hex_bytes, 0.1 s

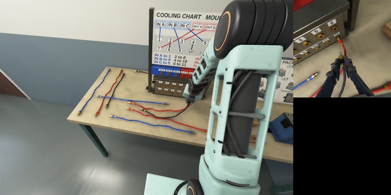R 284 611 536, 18 91 37, 90 0 -44, 15. Base. Head 10 47. Camera 695, 0 73 68, 100 0 0

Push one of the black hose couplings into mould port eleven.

8387B784984980073CFFF800800800800800
